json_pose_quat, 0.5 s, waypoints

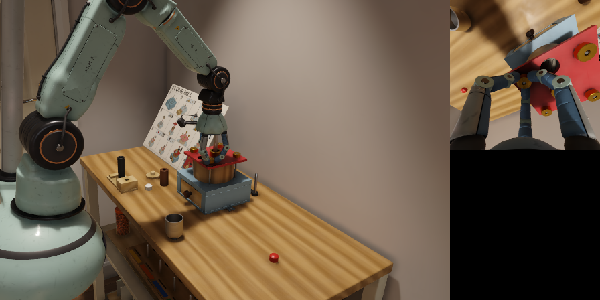R 429 17 167, 0 0 -100, 87 49 0, 19, tips 0 -18 145, 15 5 144, -16 11 146. Base. Camera -203 -941 641, 54 76 -36, 82 -57 5
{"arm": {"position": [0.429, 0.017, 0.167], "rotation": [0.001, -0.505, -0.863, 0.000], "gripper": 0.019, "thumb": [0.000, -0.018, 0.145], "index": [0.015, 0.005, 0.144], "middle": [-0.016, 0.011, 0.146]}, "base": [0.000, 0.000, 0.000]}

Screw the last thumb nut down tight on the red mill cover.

{"arm": {"position": [0.429, 0.016, 0.167], "rotation": [0.002, -0.458, -0.889, 0.000], "gripper": 0.004, "thumb": [0.000, -0.009, 0.140], "index": [0.002, 0.005, 0.139], "middle": [-0.005, -0.002, 0.139]}}
